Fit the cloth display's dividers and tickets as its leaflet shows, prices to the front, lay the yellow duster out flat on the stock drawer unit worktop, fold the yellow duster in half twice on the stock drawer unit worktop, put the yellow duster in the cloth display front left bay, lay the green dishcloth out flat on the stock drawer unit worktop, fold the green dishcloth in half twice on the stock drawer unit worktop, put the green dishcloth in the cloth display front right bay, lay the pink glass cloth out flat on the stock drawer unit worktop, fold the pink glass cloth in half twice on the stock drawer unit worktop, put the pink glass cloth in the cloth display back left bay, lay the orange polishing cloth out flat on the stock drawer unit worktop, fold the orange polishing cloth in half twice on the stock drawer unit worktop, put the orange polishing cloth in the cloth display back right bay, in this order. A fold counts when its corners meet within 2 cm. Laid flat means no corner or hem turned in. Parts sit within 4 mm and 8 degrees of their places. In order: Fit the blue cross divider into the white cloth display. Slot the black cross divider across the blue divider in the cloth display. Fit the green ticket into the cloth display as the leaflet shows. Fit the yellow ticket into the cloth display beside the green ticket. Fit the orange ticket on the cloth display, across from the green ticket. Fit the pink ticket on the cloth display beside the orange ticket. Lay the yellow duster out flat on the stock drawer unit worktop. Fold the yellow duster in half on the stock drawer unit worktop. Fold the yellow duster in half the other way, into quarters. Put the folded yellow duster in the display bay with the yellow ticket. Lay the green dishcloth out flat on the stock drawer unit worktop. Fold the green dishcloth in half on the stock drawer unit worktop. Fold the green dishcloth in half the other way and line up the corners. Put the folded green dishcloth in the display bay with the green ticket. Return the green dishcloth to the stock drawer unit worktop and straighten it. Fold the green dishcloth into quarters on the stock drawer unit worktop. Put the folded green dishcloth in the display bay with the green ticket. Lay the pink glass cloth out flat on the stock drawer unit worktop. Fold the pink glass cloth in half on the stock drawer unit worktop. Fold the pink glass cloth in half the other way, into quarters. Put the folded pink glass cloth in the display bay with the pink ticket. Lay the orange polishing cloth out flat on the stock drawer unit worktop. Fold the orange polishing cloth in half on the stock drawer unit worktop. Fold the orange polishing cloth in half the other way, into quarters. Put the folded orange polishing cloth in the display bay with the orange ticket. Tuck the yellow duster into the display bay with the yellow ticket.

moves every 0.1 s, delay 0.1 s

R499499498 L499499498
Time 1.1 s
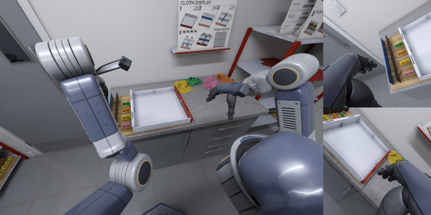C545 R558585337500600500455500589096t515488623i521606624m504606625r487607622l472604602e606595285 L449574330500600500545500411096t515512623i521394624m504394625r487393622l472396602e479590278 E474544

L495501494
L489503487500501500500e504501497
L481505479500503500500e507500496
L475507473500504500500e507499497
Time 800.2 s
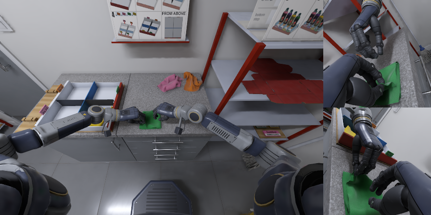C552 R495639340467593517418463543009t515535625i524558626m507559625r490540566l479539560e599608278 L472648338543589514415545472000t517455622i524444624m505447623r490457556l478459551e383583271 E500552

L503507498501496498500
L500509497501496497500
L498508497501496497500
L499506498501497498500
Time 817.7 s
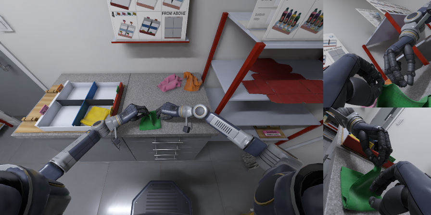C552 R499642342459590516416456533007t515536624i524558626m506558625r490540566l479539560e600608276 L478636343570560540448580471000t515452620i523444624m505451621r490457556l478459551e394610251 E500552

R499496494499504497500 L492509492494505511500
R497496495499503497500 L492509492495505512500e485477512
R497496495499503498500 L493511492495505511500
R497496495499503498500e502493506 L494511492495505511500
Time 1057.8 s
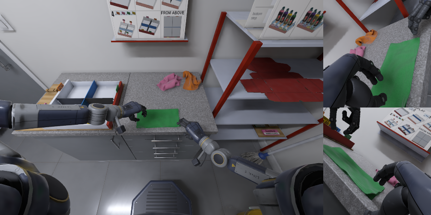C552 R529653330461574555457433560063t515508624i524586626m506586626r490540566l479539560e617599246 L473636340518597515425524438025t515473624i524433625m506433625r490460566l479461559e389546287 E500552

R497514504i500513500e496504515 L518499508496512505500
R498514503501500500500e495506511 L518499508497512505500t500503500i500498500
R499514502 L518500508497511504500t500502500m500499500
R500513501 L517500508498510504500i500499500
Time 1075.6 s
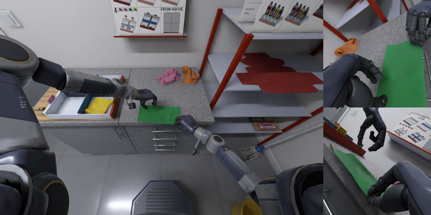C552 R523656342454573551451432554000t515537626i525548625m507554627r490540566l479539560e594621235 L482637360512599507413514453029t515476625i524431625m507431625r490460566l479461559e416536306 E500552

Rt501521492i496492496m498487494r500500497 L519501504499508502500t500501500i500499500m500499500e519505510
R501501500t502522491i496491496m498486493r500500497l501500497 L527503506499511503500e523510513
Rt502521492r500500497 L532503507499512503500e525514514
Rr500500497l501501498 L533503507499512503500e526517513
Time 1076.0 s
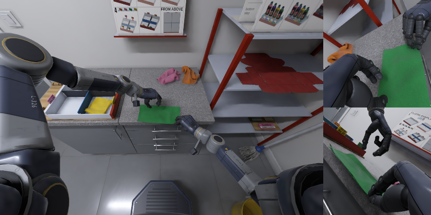C552 R523656342454573551451432554000t515541624i522545624m506553627r490540563l479539557e594622236 L492639362509599504407510465031t515476625i524430625m507430625r490460566l479461559e425540312 E500552

Rr500500497l501500498 L532504506499512503500e525520511
Rr500500497l500500498 L532505505500512503500e525523510
Rl500500498 L532506504500512502500e525526509
Rr500501497l500500498 L532508503500512502500e526528507
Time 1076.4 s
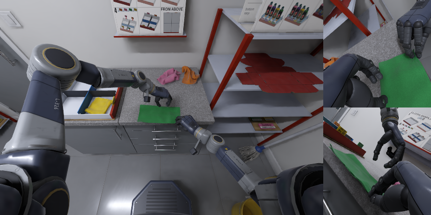C552 R523656342454573551451432554000t515541624i522545624m506553627r490540560l479540554e594621236 L506641365505600501402505483031t515476625i524430625m507430625r490460566l479461559e436549316 E500552

Rl500501498 L532508503500511502500e529530506
Re498501501 L532508502500511502500e534529503
Rr499501498l500501499 L528507502500510502500e534527500
Rl500501499 L522506501501508502500e528522498
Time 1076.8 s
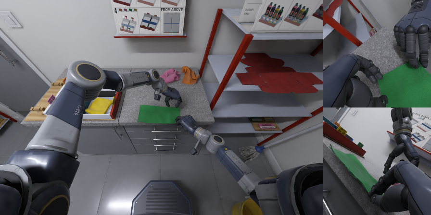C552 R523656342454573551451432554000t515541624i522545624m506553627r490541557l479541552e594622235 L520645367502600500400502500031t515476625i524430625m507430625r490460566l479461559e450562318 E500552

Rr499501499 L513503500501505501500
Rr500502499l500501499
hold
hold
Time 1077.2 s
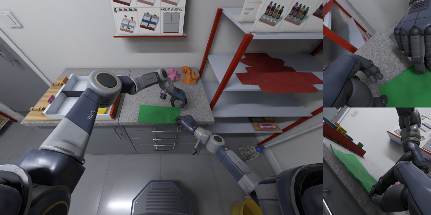C552 R523656342454573551451432554000t515541624i522545624m506553627r490543556l478542551e594622235 L525646367500600500400500507031t515476625i524430625m507430625r490460566l479461559e454565317 E500552

hold
hold
L499499500
hold
hold
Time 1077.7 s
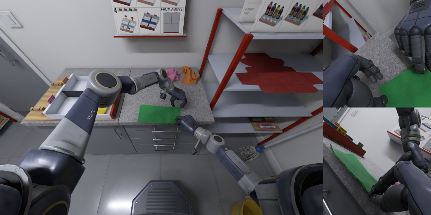C552 R523656342454573551451432554000t515541624i522545624m506553627r490543556l478542551e594622235 L524646368501600500400501506031t515476625i524430625m507430625r490460566l479461559e454565317 E500552

R501502498
R502504497t502514495i500497499m500490495r500499502l500499501
R504505496t501500498i502509502m501501497r500499504l501499502
R505506495t500498500i501507501m500501498r500496507l501498507
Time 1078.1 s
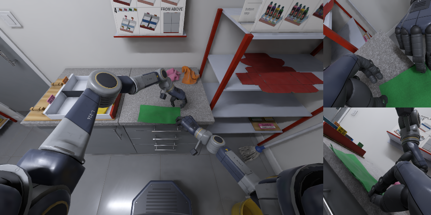C552 R524657341454573551451431554000t516542624i523546624m507555627r490542557l478541552e593622234 L525646368501600500400501506031t515476625i524430625m507430625r490460566l479461559e454565317 E500552

R506506497t499488500i501516501m500509498r500498508l500498505
R506505499t500494501i501509500m499502499l500499503e504498503
R505504502t500490500i500521497m500511499l500500502e504498506
R504504505t500498500i500509499m500506500e501501506
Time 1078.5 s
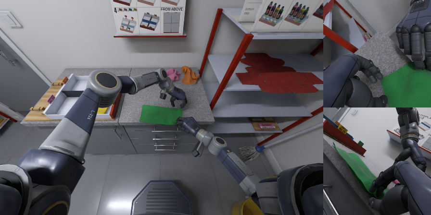C552 R526659340454573550451432554011t515533624i524559624m506559624r490540565l478539557e594621234 L524646368501600500400501506031t515476625i524430625m507430625r490460566l479461559e454565317 E500552

R503506505t500490500i500512501m499516501r500500501e497503505
R503508505t500484500i500513502m499526502l500500501e495503504
R503508505t500479500i500517501m498535502e495503503
R502507505t500485500m498535503e496503503
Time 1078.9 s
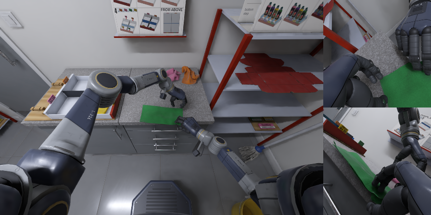C552 R528661342454573551451432554049t515517625i524578626m506583624r490540566l478540559e593622235 L524646368501600500400501506031t515476625i524430625m507430625r490460566l479461559e455565318 E500552

R497503501i500507500m500508501l501500501e498502503
Ri500502500m501492502e500501501
Rm501488502
R499499498
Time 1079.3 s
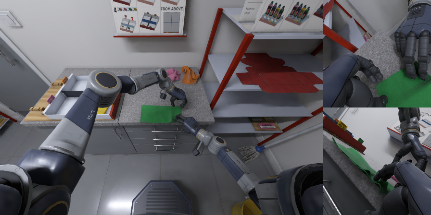C552 R527661342454573551451432554062t515509624i524585626m506587625r490540566l479540559e592622234 L525646367501600500400501506031t515476625i524430625m507430625r490460566l479461559e454564317 E500552

hold
Ri500499500
hold
R499500499m501499500
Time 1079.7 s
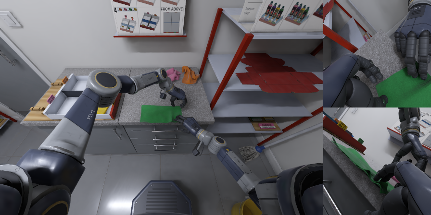C552 R527661342454573551451432554061t515509625i524585626m506585626r490540566l479540560e592622234 L524646367501600500400501506031t515476625i524430625m507430625r490460566l479461559e454564317 E500552

Ri500499500
hold
Rm500499499
hold
hold
R499501499i500498500m500499500
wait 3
R499501499
R499501498
